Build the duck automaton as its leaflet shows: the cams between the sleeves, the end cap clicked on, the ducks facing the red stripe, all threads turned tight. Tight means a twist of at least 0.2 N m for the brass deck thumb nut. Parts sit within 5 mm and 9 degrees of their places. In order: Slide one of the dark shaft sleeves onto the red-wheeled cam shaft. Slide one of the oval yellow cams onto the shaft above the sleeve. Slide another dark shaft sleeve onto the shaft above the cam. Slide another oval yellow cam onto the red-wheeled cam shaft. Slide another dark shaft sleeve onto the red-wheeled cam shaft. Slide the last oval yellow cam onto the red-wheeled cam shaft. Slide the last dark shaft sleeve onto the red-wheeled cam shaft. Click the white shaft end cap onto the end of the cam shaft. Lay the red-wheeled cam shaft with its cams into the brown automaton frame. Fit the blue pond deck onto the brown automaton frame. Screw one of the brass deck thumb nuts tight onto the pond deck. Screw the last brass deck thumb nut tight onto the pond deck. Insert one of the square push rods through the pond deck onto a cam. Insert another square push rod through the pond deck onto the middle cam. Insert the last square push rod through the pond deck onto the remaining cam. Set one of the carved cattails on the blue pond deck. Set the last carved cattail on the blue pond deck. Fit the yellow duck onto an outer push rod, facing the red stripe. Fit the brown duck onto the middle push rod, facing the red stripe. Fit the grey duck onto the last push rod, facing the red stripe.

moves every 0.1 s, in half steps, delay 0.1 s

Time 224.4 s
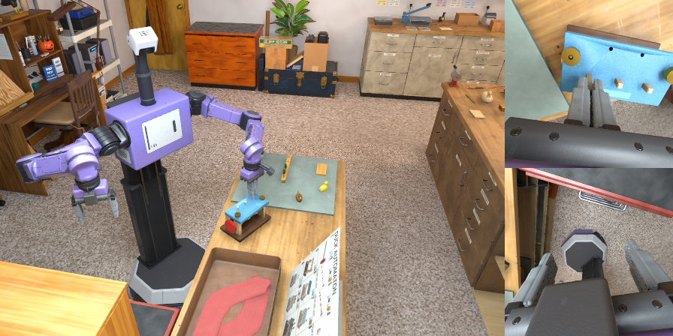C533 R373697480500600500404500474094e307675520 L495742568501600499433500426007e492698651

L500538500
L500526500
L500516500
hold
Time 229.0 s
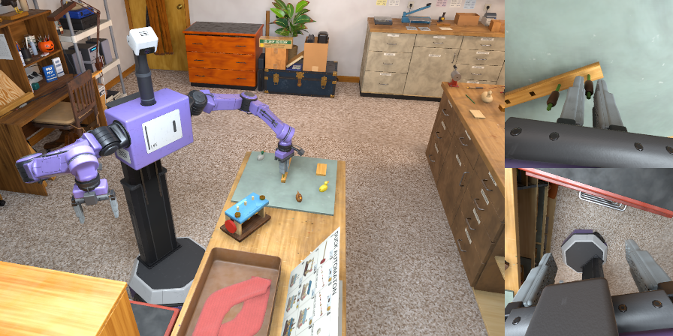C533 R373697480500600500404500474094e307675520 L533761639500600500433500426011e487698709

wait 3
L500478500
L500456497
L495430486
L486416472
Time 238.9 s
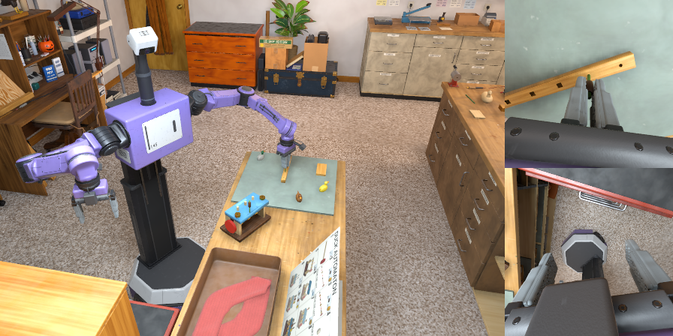C533 R373697480500600500404500474094e307675520 L536761652500600500433500426011e484693716

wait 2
L500480500
L498458499
L495436484
L485426464e508498489
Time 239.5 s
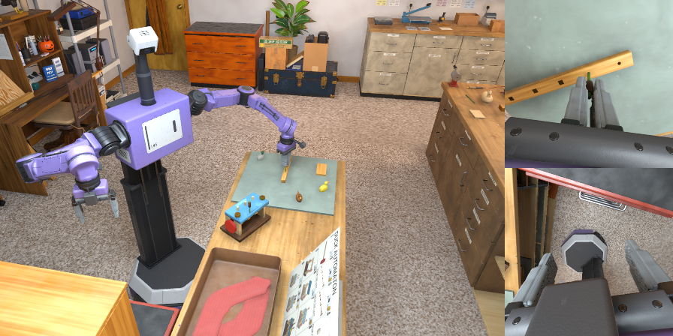C533 R374697480500600500404500474094e307675520 L536756651500600500433500426011e484692717

L472436430e519516467
L463452403
L459466385
L456472378
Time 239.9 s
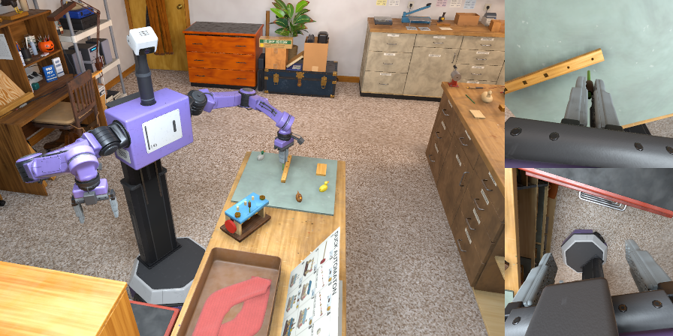C533 R373697480500600500404500474094e307675520 L530746637500600500433500426011e488695709

L455470377
L455468377e531516411
L455464379e529510404
L455464379e525504399
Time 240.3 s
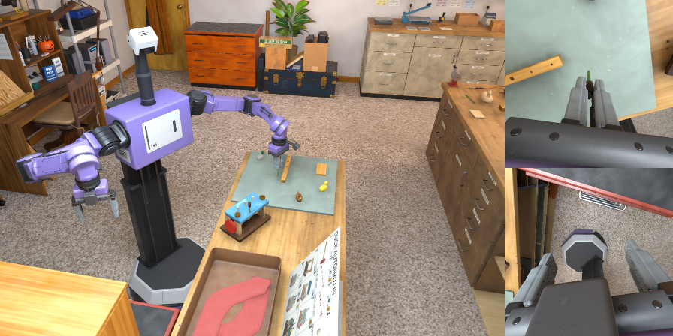C533 R373697480500600500404500474094e307675520 L523741616500600500433500426011e494697694

L455462379e520496395
L455460379e514490394
L455460379e508486392
L455462379e501482391
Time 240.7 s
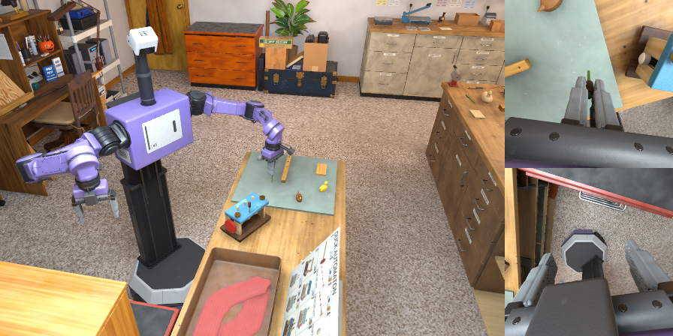C533 R374697480500600500404500474094e307675520 L515735596499600500433500426011e497696676

L455466379e493482388
L456468378e485480386
L457472381497500500500e479476385
L457476386e471478391
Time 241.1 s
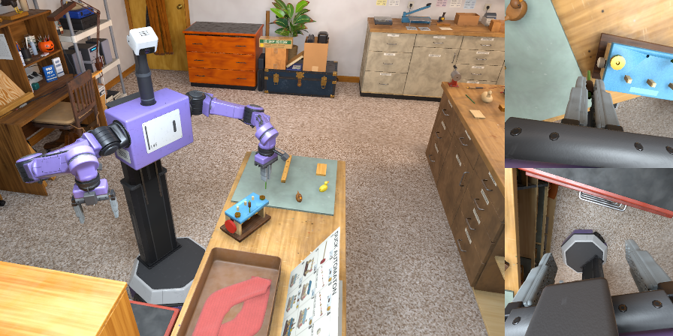C533 R374697480500600500404500474094e307675520 L508729575499600500433500426011e495692656

L463480403e469482405
L468484419
L476492438
L484498451
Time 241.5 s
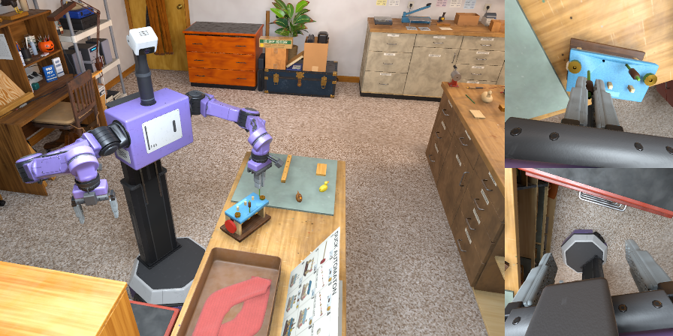C533 R373697480500600500404500474094e307675520 L502726560499600500433499426011e489689642

L490512470
L495520484
L499520494
hold
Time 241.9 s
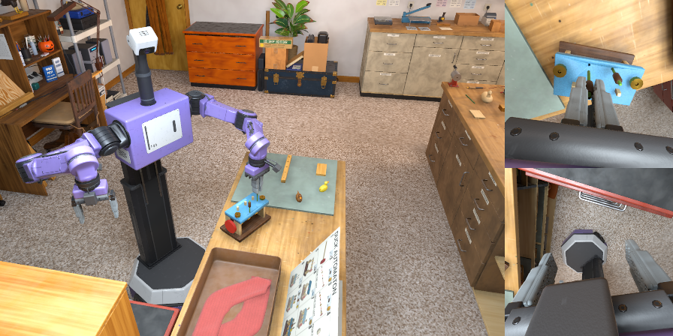C533 R373697480500600500404500474094e307675520 L500729556499600499433499426011e487690638

hold
hold
hold
L499512502
L499524502
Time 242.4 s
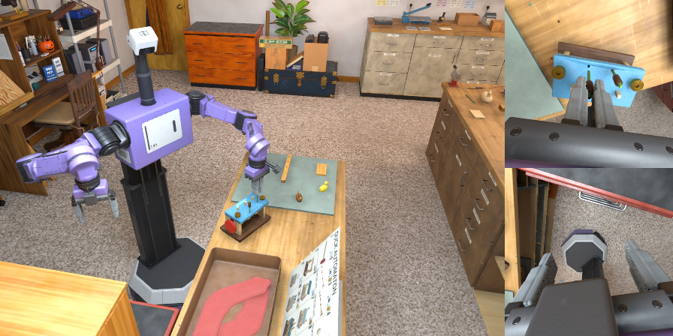C533 R373697480500600500404500474094e307675520 L500729556499600499433499426011e487690638

L500532500e498522503
L500530500500500497500e499520502
L500526500e499518502
L500522500e499514502
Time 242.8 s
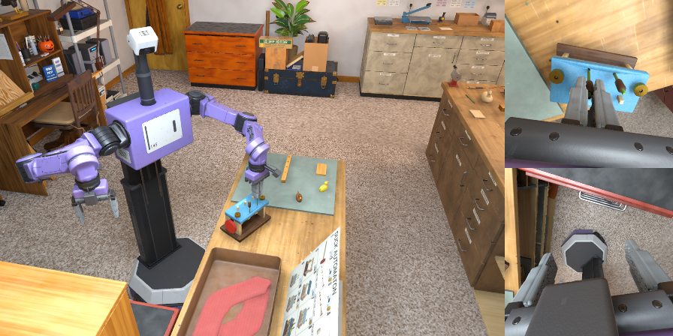C533 R374697480500600500404500474094e307675520 L500735556500600499433500426011e487693638

L500514500
hold
hold
hold
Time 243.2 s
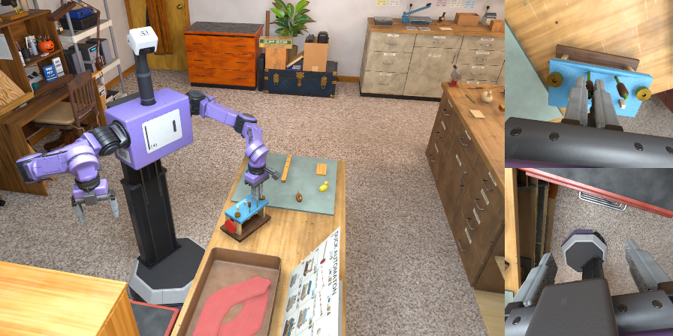C533 R373697480500600500404500474094e307675520 L500736556501600499433500426011e487694638

L500504500
L500510500
L500514500
L500514500
hold
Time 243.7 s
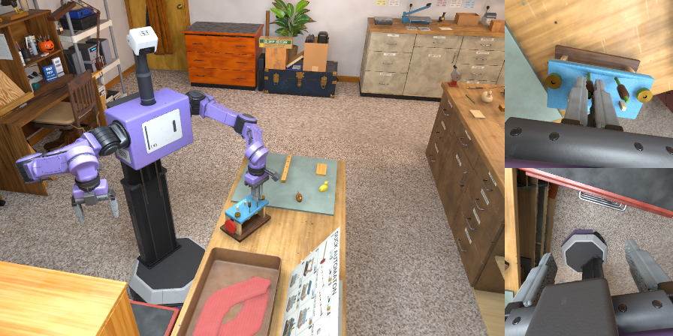C533 R373697480500600500404500474094e307675520 L500738556500600499433500426011e487695638

hold
L499502502
hold
hold
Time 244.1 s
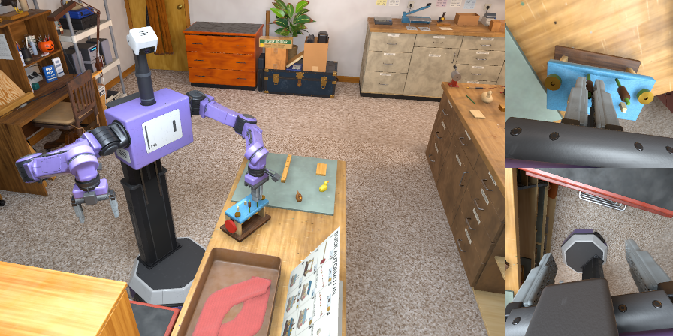C533 R373697480500600500404500474094e307675520 L500739556501600499433500426011e487695639

hold
L502502501500500503515
hold
hold
L500500500500500500500
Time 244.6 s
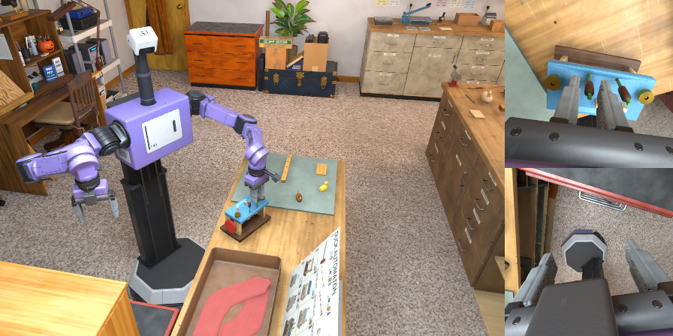C533 R373697480500600500404500474094e307675520 L500739556500600499433499426026e487696639

L500490500
L497474500
L500454500
L500440500e501472498
